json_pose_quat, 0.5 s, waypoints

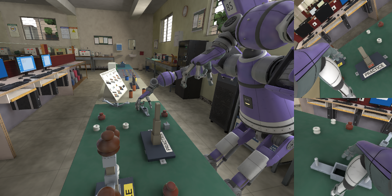R 526 -393 28, -4 43 -90, 99 10 0, 89, tips 15 -5 124, 24 97 125, 6 101 125, -10 40 66. L 412 83 336, 0 0 -100, -100 0 0, 96, tips 15 12 123, 24 -105 124, 6 -106 125, -10 -40 66. Base. Camera 715 543 456, -20 -92 -34, -98 21 2
{"right": {"position": [0.526, -0.393, 0.028], "rotation": [0.162, -0.654, -0.724, -0.147], "gripper": 0.089, "thumb": [0.015, -0.005, 0.124], "index": [0.024, 0.097, 0.125], "middle": [0.006, 0.101, 0.125], "ring": [-0.010, 0.040, 0.066]}, "left": {"position": [0.412, 0.083, 0.336], "rotation": [0.000, 0.707, -0.707, 0.000], "gripper": 0.096, "thumb": [0.015, 0.012, 0.123], "index": [0.024, -0.105, 0.124], "middle": [0.006, -0.106, 0.125], "ring": [-0.010, -0.040, 0.066]}, "base": [0.000, 0.000, 0.000]}

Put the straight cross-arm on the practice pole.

{"right": {"position": [0.526, -0.393, 0.020], "rotation": [0.161, -0.655, -0.724, -0.147], "gripper": 0.070, "thumb": [0.015, 0.005, 0.124], "index": [0.024, 0.087, 0.125], "middle": [0.007, 0.091, 0.125]}, "left": {"index": [0.024, -0.106, 0.124], "middle": [0.005, -0.106, 0.125]}}
